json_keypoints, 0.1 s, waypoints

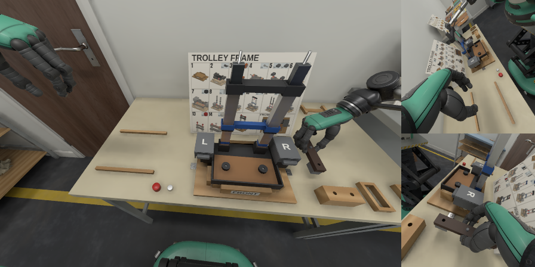R 473 -316 830, -31 1 -95, 5 100 0, 21, tips 15 28 124, 24 63 125, 6 64 125, -10 42 56, -22 41 51. L 408 335 1061, 0 0 -100, -17 99 0, 38, tips 15 -20 125, 24 -73 125, 7 -74 126, -10 -40 66, -21 -39 60. Base. Head 5 35. Camera 190 8 1195, 66 7 -75, 9 -100 -2
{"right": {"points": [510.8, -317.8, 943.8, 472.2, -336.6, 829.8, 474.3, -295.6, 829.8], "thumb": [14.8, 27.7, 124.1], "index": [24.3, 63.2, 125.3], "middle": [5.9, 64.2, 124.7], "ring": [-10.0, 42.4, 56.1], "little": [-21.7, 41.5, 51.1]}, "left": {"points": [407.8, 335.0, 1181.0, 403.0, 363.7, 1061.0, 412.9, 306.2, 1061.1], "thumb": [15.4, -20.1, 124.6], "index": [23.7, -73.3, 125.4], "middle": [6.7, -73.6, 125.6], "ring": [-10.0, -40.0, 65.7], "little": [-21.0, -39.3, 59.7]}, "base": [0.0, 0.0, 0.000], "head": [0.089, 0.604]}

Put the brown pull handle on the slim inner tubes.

{"right": {"points": [510.0, -320.1, 974.0, 471.5, -328.6, 859.9, 475.1, -303.5, 859.7], "thumb": [16.8, 45.7, 118.6], "index": [23.0, 54.7, 122.6], "middle": [5.5, 57.5, 122.0], "ring": [-10.1, 42.4, 55.8], "little": [-21.1, 40.7, 51.5]}, "left": {"points": [405.6, 335.1, 1180.9, 402.0, 363.9, 1060.8, 412.0, 305.8, 1061.1], "thumb": [15.5, -19.5, 124.6], "ring": [-10.1, -40.3, 65.0], "little": [-20.8, -39.3, 59.8]}, "base": [0.0, -0.1, 0.000]}
